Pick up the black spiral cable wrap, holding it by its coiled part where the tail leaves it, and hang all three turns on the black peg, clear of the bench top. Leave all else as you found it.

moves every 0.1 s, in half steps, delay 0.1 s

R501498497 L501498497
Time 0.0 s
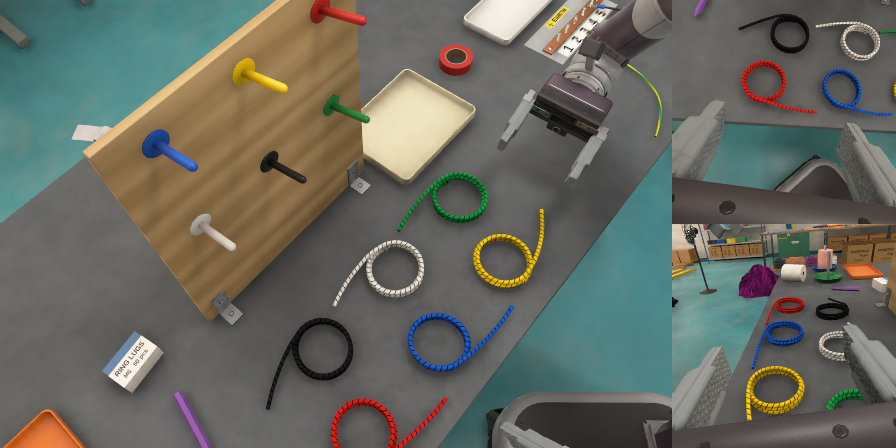C560 R558670369442511419418489557094e600608377 L522652266456575549574500568094e570543236

R494498492502500499500
R484500486505500497500e489482501 Le502500499
R468502471508500494500
R447504455513502489500 L501500497
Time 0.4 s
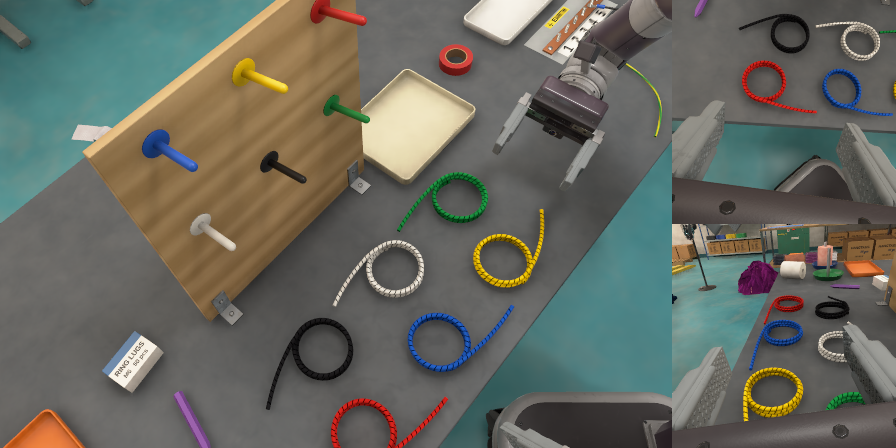C560 R554670366443514419418489556094e597605376 L522651266456575549574500568094e570543236

R433506444516504488500
R426506440518504487497
R424506441520504486500
R424508441519506484491
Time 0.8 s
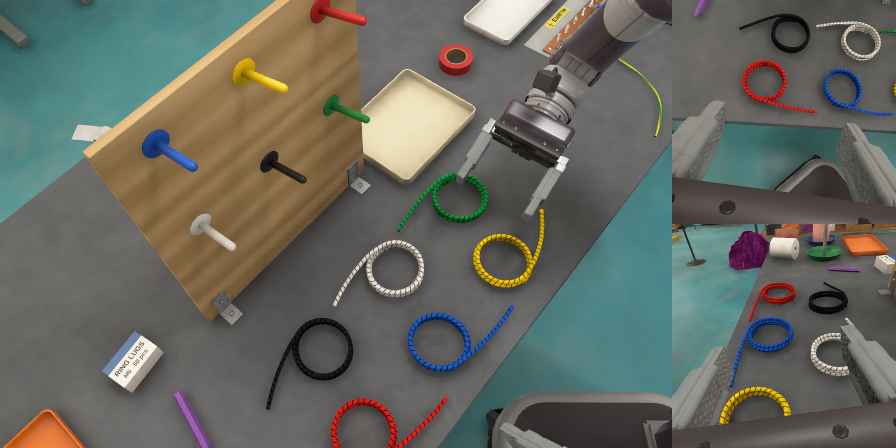C560 R537672354443531424418490557091e586594370 L522652266456575549574500568094e570543236

R425510443517506485500
R424510444517506485492
R422510445517508485500
R423510447518510487491
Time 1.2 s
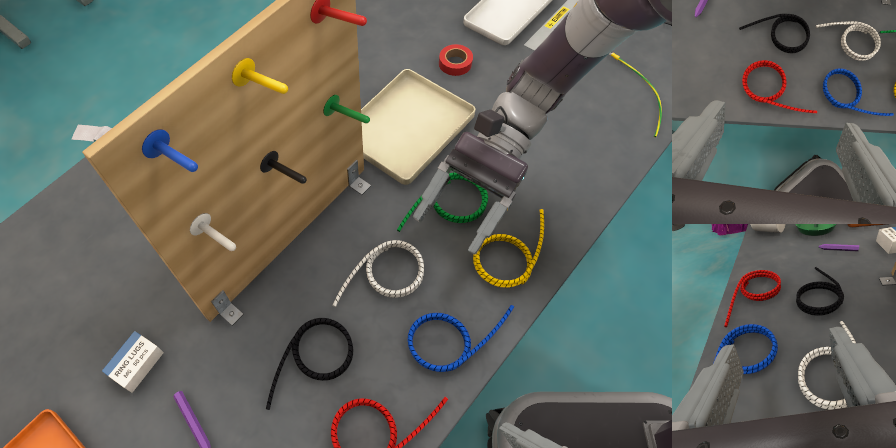C560 R520675341445547431420493559074e576587360 L522652266456575549574500568094e570543236

R423512447518510487500
R422512449517508485492
R420514450519508484500
R418516451519510484491
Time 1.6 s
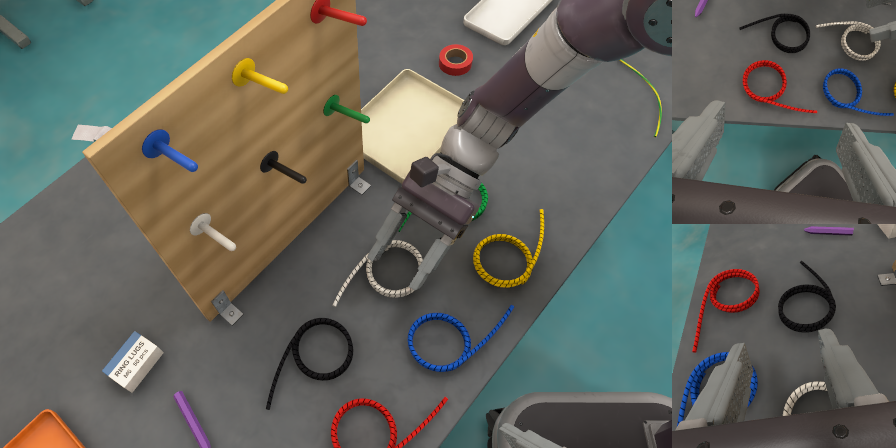C560 R502678330448562441422494563057e566584349 L522652266456575549574500568094e570543236

R419516453519510484500
R418518455520510486500
R419522462520510486500
R422526469520508486500
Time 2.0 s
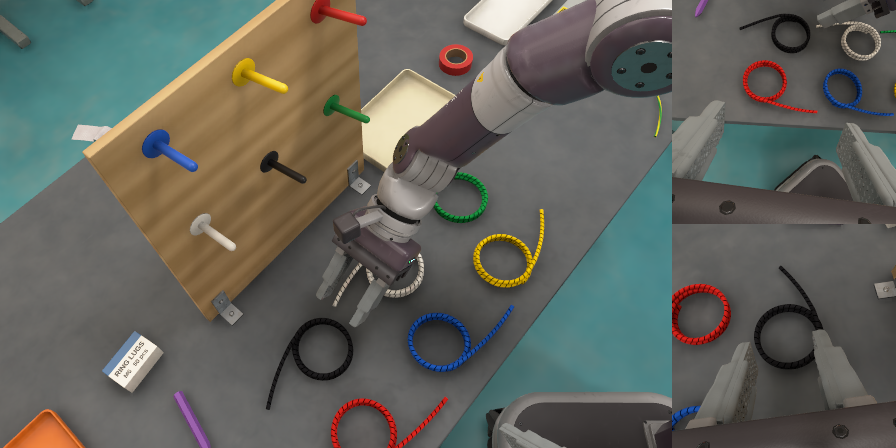C560 R484683320453575454426495567048e554586339 L522652266456575549574500568094e570543236

R439524481517506489500
R462520494511506495497
R481512503505504497497
R495504503
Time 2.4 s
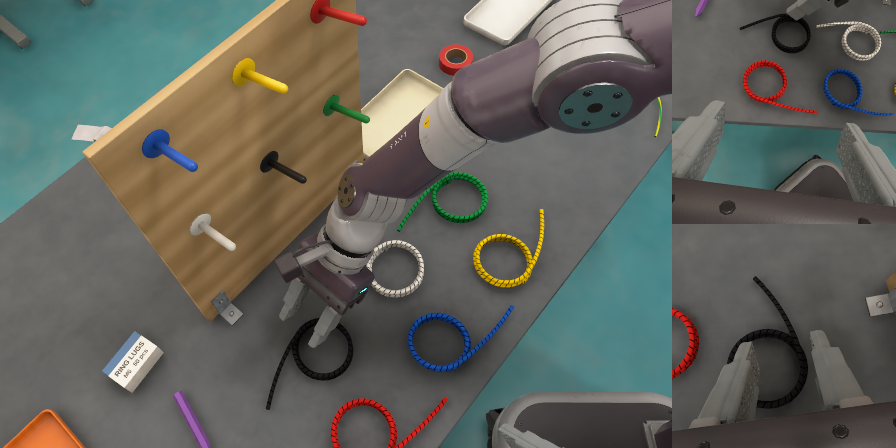C560 R474688317457582462428494569045e545589335 L522652266456575549574500568094e570543236

hold
hold
hold
hold
hold
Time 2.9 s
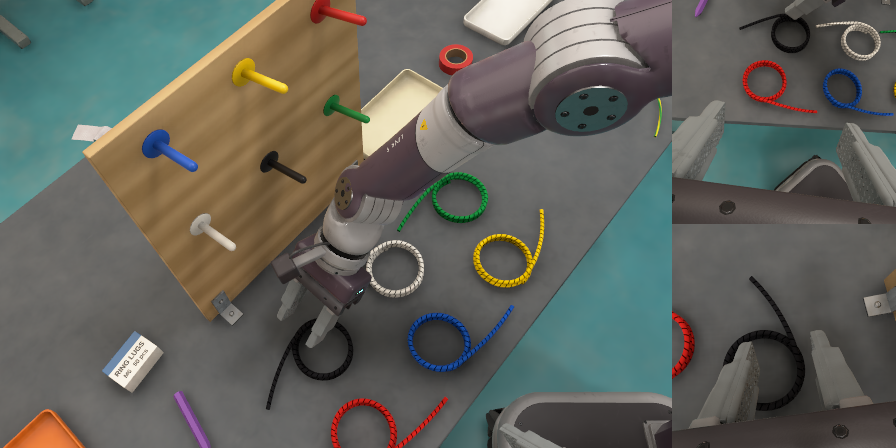C560 R474688317456582462428493569045e545589335 L522652266456575549574500568094e570543236

hold
R502496499
R504496500
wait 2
R500500500
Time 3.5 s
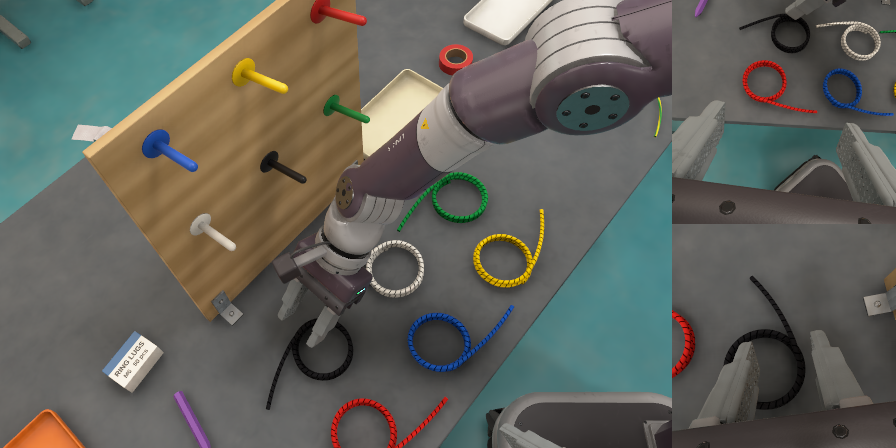C560 R474688318456582462428493569045e545589335 L522652266456575549574500568094e570543236

R496508502
R492518502
R488534503503500501500
R487548506503500501491
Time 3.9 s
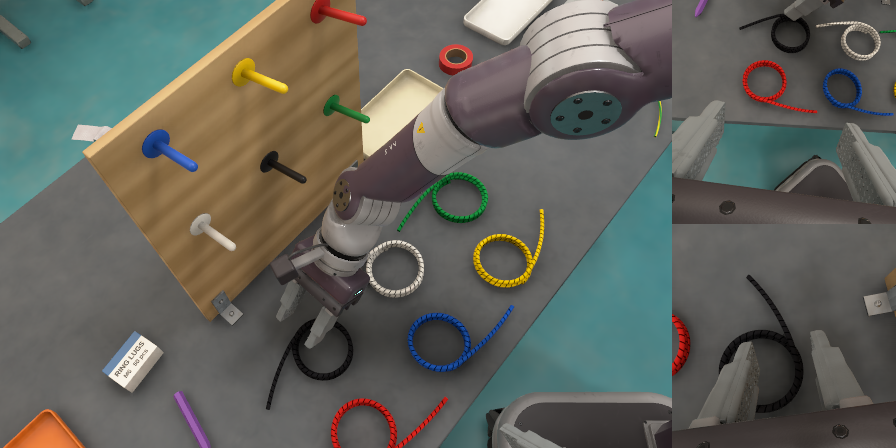C560 R473691318456582462428493569045e543594335 L522652266456575549574500568094e570543236

R491546504
R496536502500502500491
R498524501
R503516501
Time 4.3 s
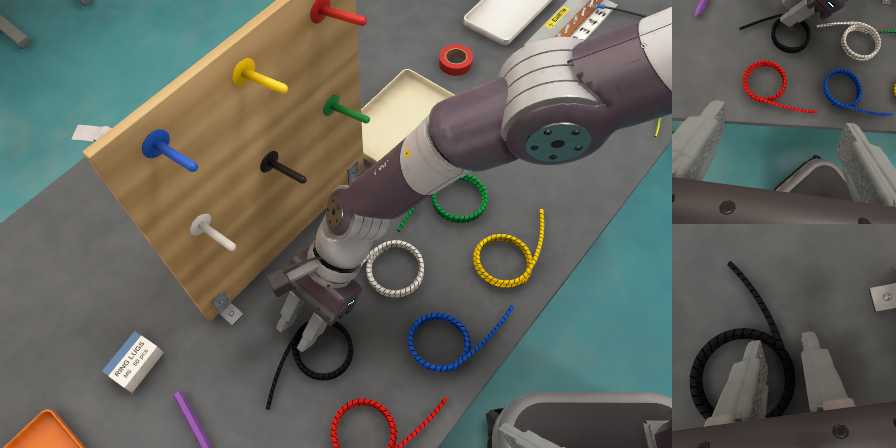C560 R471701319457582463428493569031e542602335 L522652266456575549574500568094e570543236

R503508501
R500504500
hold
R502502499
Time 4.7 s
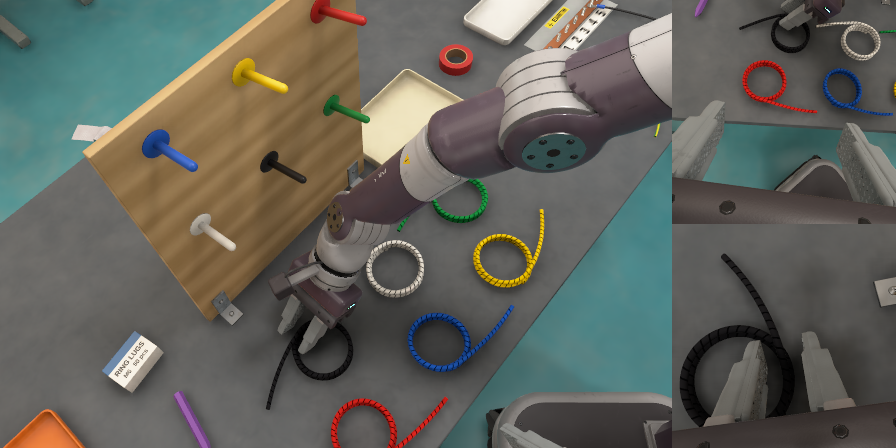C560 R471703319456582463428493569032e542604336 L522652266456575549574500568094e570543236

hold
R502502499501500502469
hold
R500502500500500500500
hold
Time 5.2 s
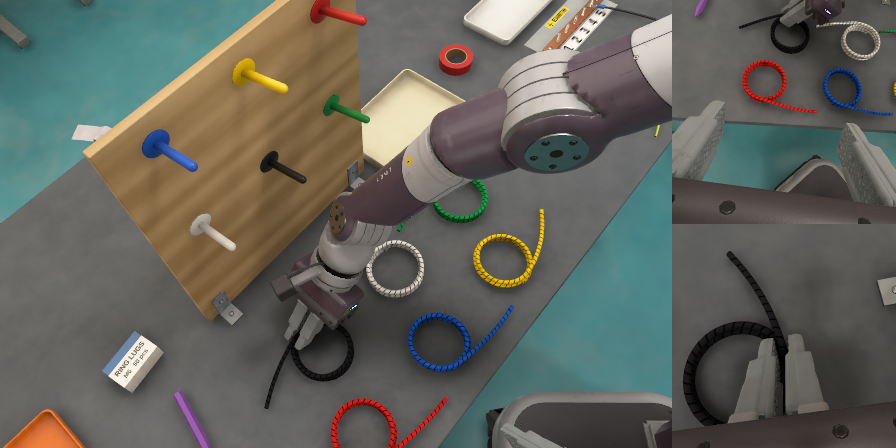C560 R471703319456582463428493569007e542604336 L522652266456575549574500568094e570543236

hold
hold
hold
R504488500
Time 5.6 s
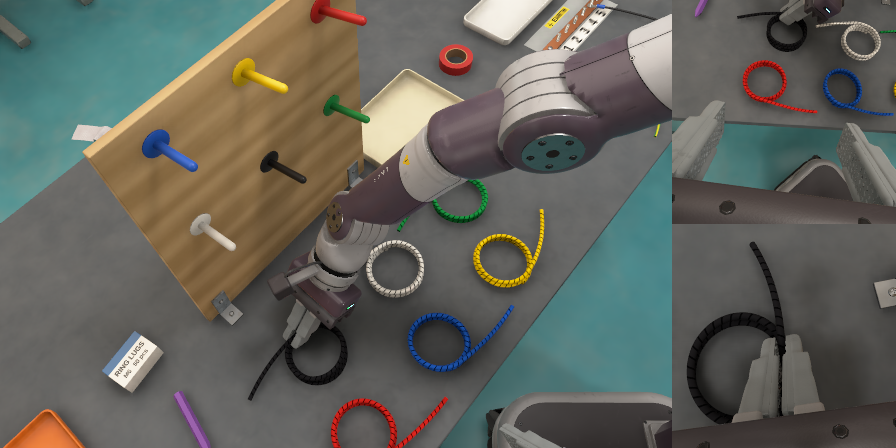C560 R470703319456582463428493569007e542604336 L522652266456575549574500568094e570543236

R506472499
R508448498506502504500
R511430499512504505500
R512414503520508508500
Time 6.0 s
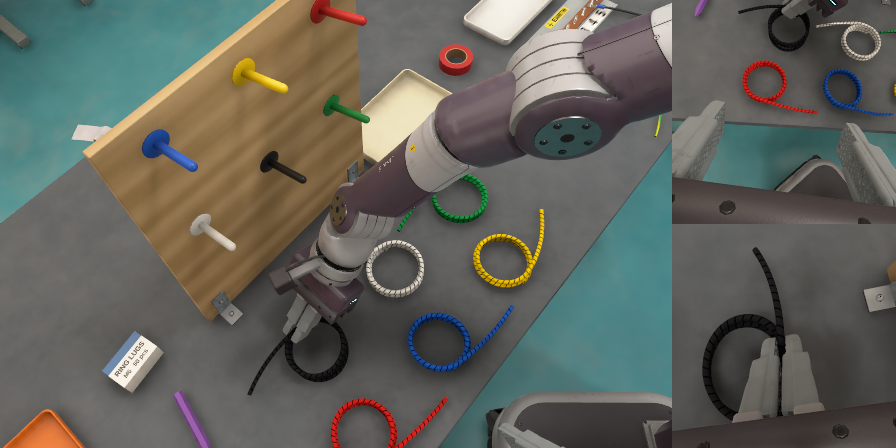C560 R472693319453582467430488570006e545593334 L522652266456575549574500568094e570543236

R516404506525512510500
R518400509528514511500
R520400514530514512500
R523400520530514512500
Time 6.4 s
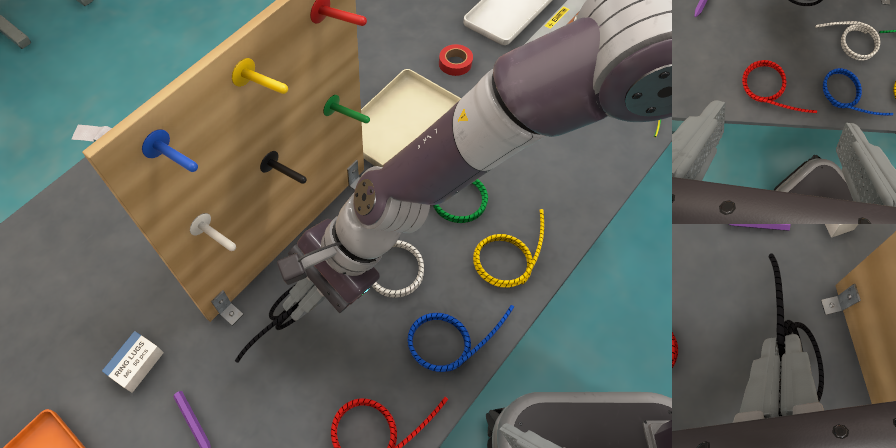C560 R475671321444582489439468572006e555574328 L522652266456575549574499568094e570543236

R527400523530514512500
R529402528530514512500
R531406536530514512500
R534416543525512510500
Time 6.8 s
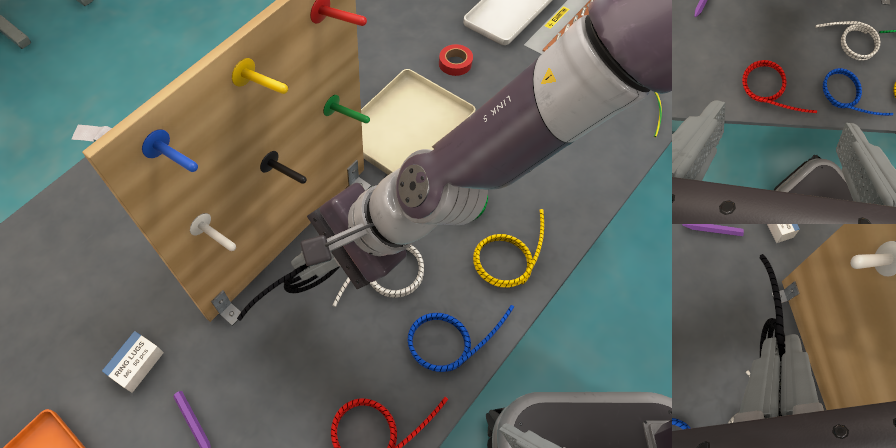C560 R481650327436576512450447569006e567557325 L522652266456575549574499568094e570543236

R536430547519510506500
R528452540511506504500
R520474528
R510490515
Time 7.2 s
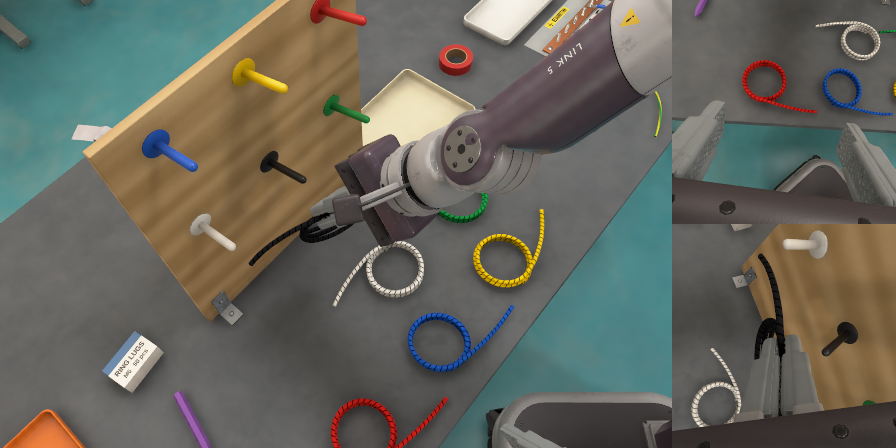C560 R487639335434572521455440566006e575550326 L522652266456575549574500568094e570543236

R504496505
hold
hold
R503498501
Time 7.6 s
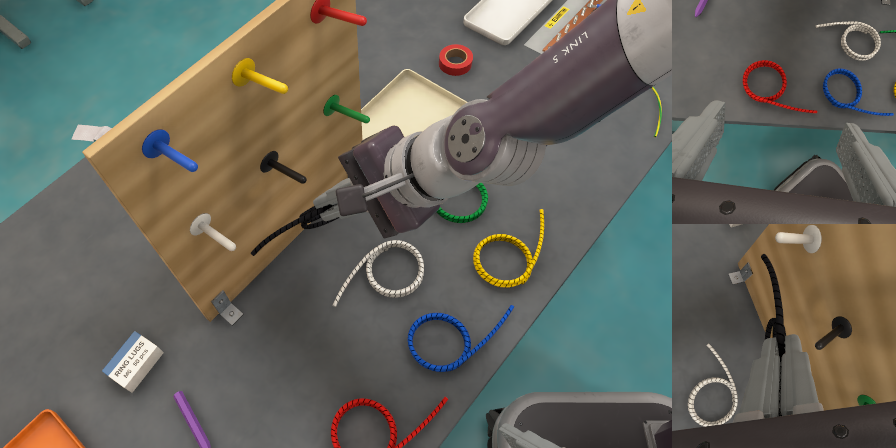C560 R488639336434572522455440566006e575549327 L522652266456575549574500568094e570543236

hold
hold
hold
hold
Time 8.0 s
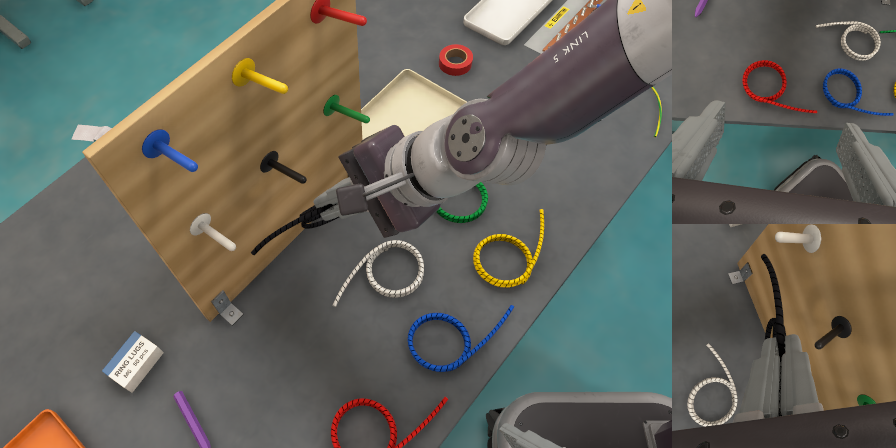C560 R488639336434572522455440566006e575549327 L522652266456575549574500568094e570543236

hold
hold
hold
hold
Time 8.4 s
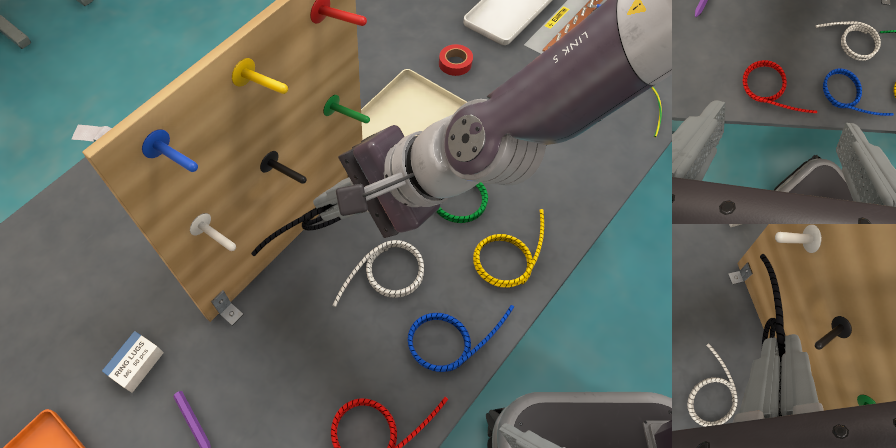C560 R488639336434572522455440566006e575549327 L522652266456575549574500568094e570543236

R495498509
R486496522
R477498536
R470500544
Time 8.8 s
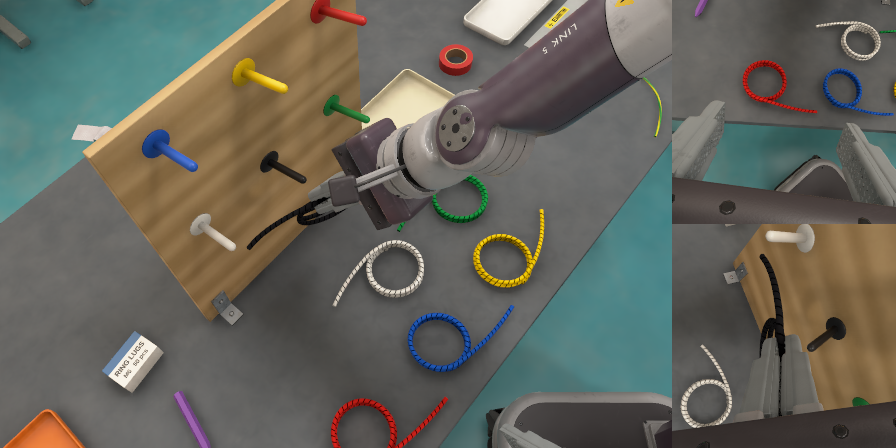C560 R484639341434572521455440566006e572550329 L522652266456575549574500568094e570543236

R467502547
R468502549
R471506545
R474510542
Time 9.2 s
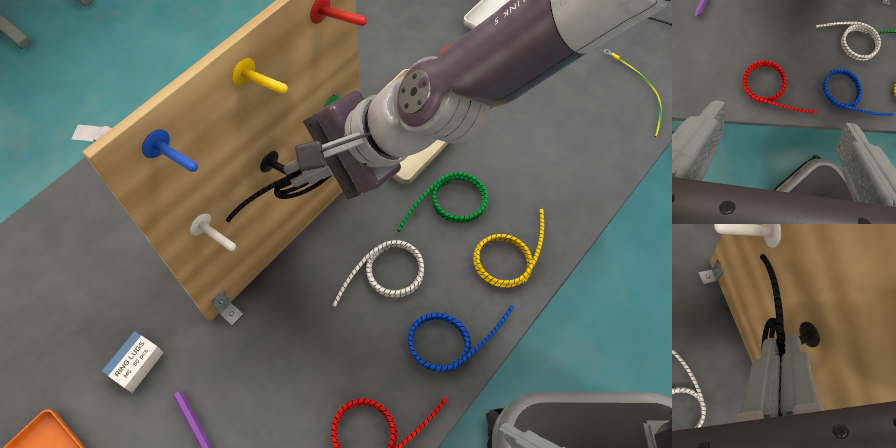C560 R477641351435573521455440566006e566553333 L522652266456575549574500568094e570543236

R478510533
R485512525
R492512515
R495510509
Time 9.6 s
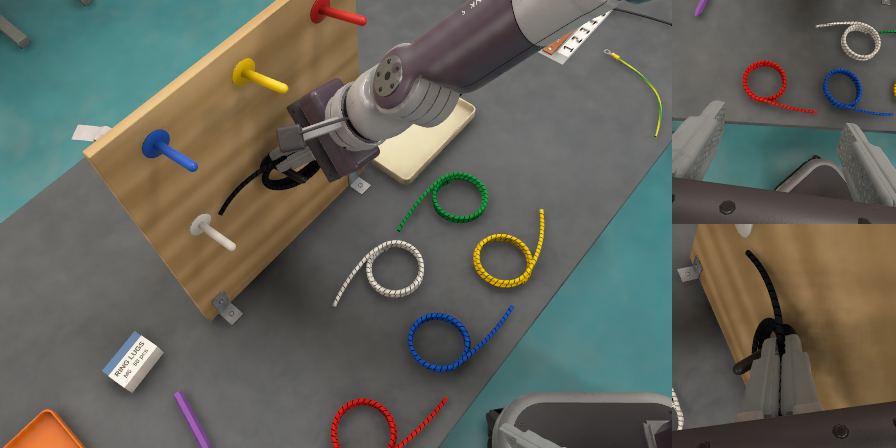C560 R473644357434572521455440566006e562557336 L522652266456575549574500568094e570543236

hold
hold
hold
hold
hold
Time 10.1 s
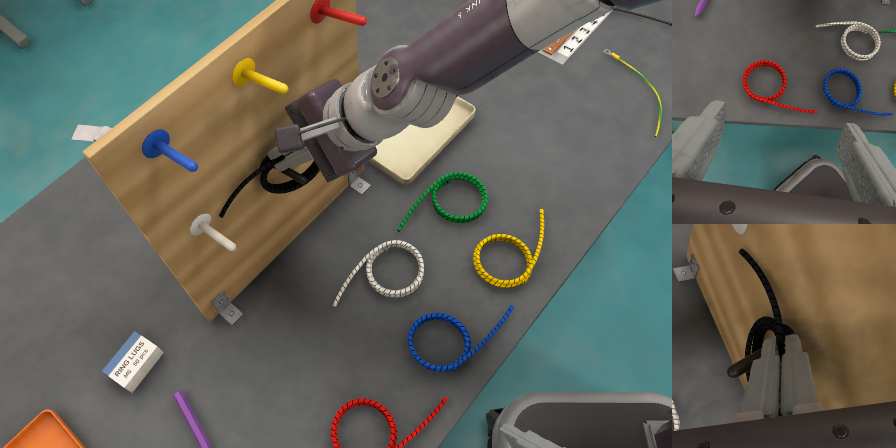C560 R472644357434572522455440566006e562558336 L522652266456575549574500568094e570543236

R501498502502500499510
R499494503502500499517
R502496499
R505498496
R509490491
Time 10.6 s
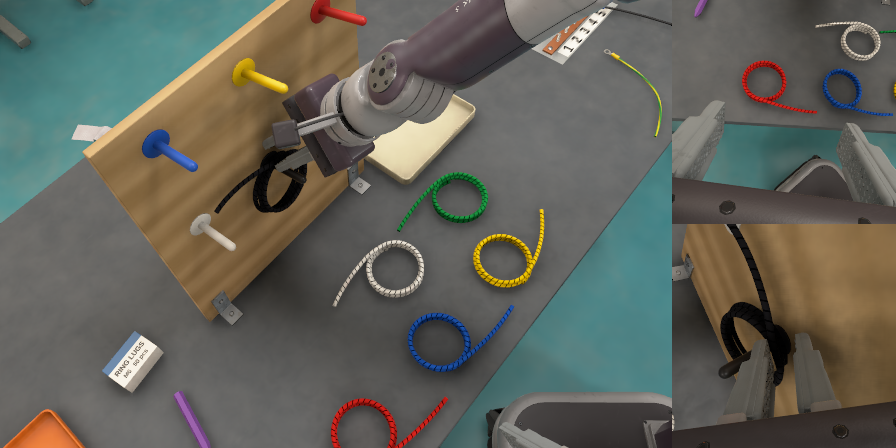C560 R472643358434572522456439566021e562556337 L522652266456575549574500568094e570543236

R518480482
R536472469
R551470455498500501511
R564474444
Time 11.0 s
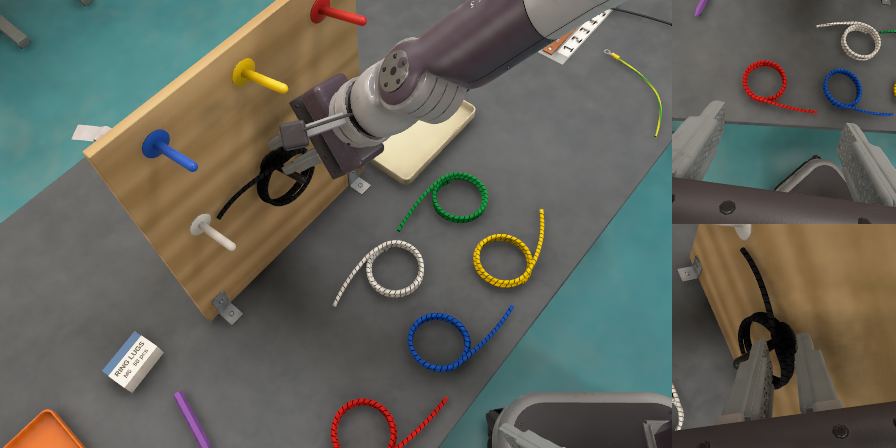C560 R477639353434572522455439566023e569551333 L522652266456575549574500568094e570543236

R572480438499500498519
R573484435
R567490441e544472476
R550494456
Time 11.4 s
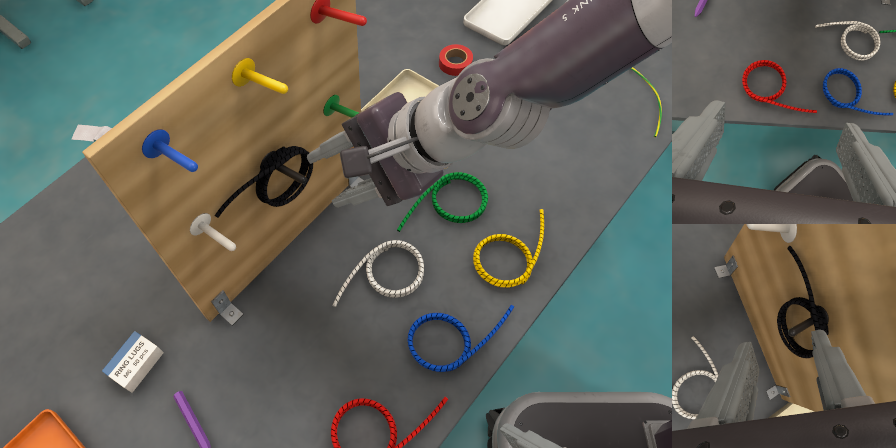C560 R492635340434572522456439566046e581545328 L522652266456575549574500568094e570543236

R532496473
R516500488
R505500497500500500500
R502500499
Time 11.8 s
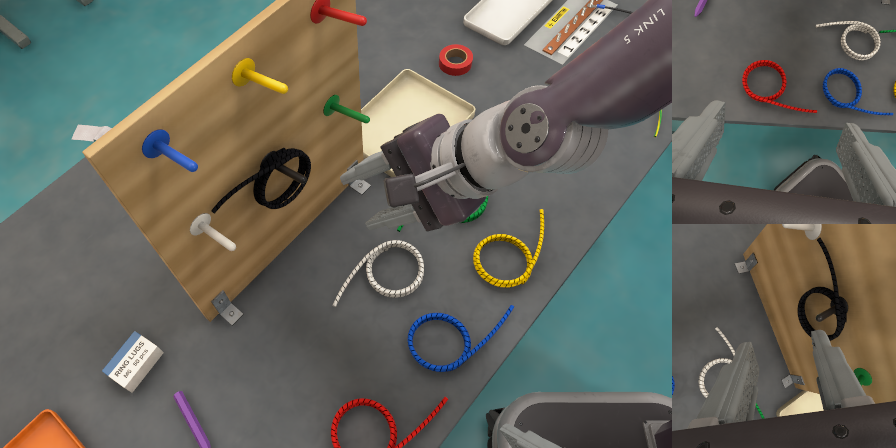C560 R498634335434572522455440566046e584543327 L522652266456575549574500568094e569543236

R502498499
hold
hold
hold
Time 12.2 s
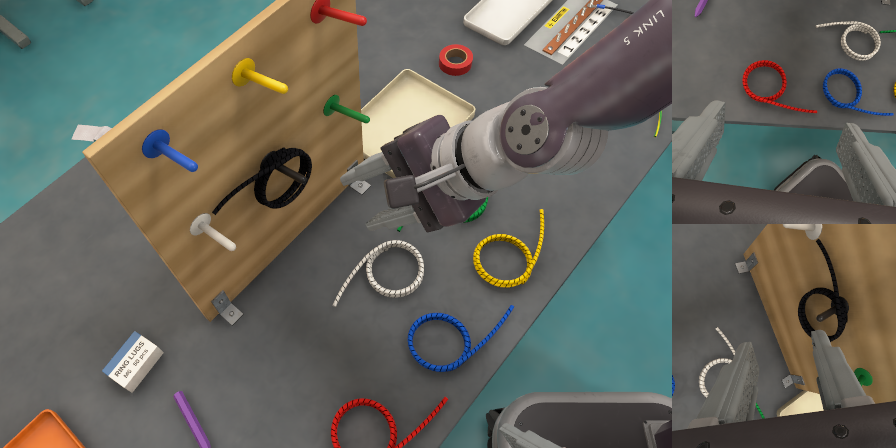C560 R498634335434572522455439566046e584543327 L522652266456575549574500568094e569543236

hold
hold
hold
hold
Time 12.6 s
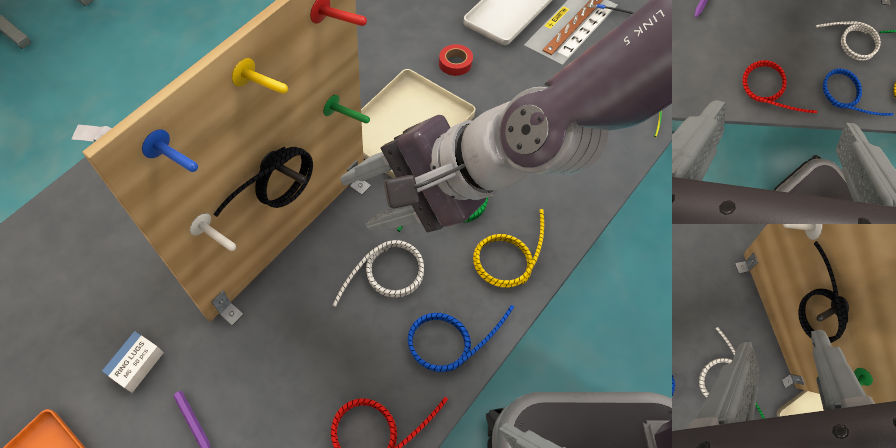C560 R498634335434572522455440566046e584543327 L522652266456575549574500568094e569543236

hold
hold
hold
hold
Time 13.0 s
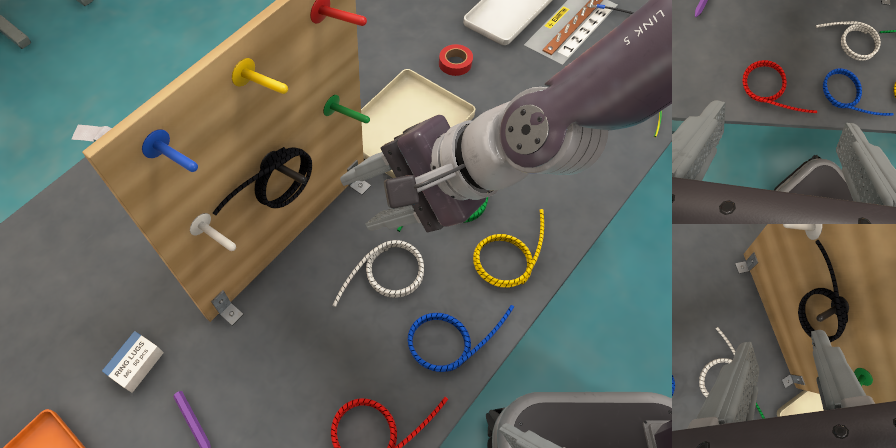C560 R498634335434572522455440566046e584543327 L522652266456575549574500568094e569543236

hold
hold
hold
hold
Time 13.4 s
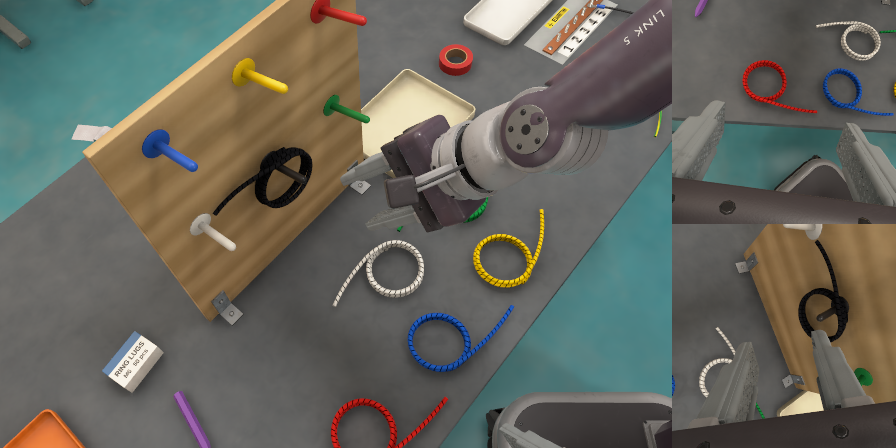C560 R498634335434572522455440566046e584543327 L522652266456575549574500568094e569543236

done
